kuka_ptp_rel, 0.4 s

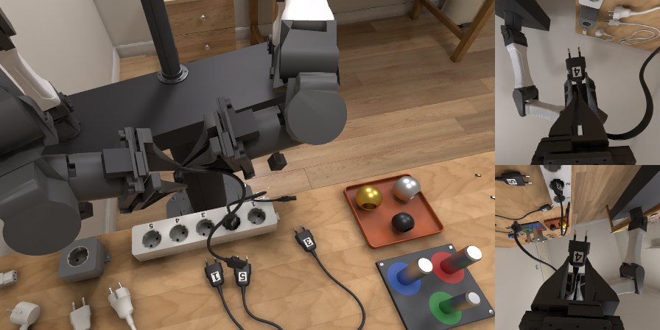R joints 13 23 77 58 27 -46, 431 -74 239, -3 90 -43, -94 11 32, 29. L joints 25 32 70 28 19 -20, 440 -53 269, -18 -96 -20, 95 -12 -31, 3. Camera 700 -61 628, -53 20 -83, 38 92 -2

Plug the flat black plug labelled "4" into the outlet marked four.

R: PTP_REL {A1 0.00, A2 -0.01, A3 -0.01, A4 -0.31, A5 -0.15, A6 0.18}
R: GRIP(27.5)
L: PTP_REL {A1 2.16, A2 1.67, A3 -2.17, A4 -1.32, A5 1.86, A6 3.57}
